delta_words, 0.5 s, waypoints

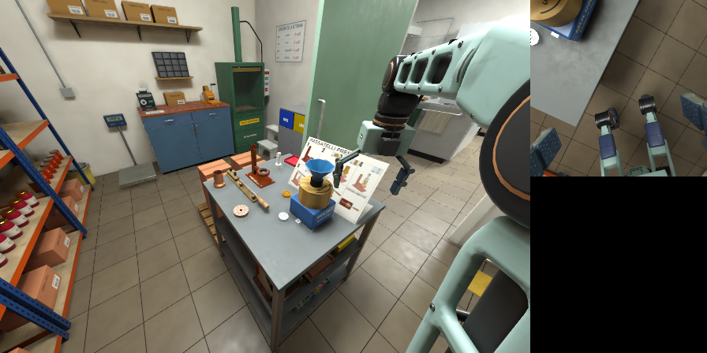R 278 304 398, 0 100 0, 98 0 -22, 138. Base. Head 12 33. Camera 1467, 0 55 84, 100 0 0

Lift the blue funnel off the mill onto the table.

R left 1 tipaway 0 B547418614
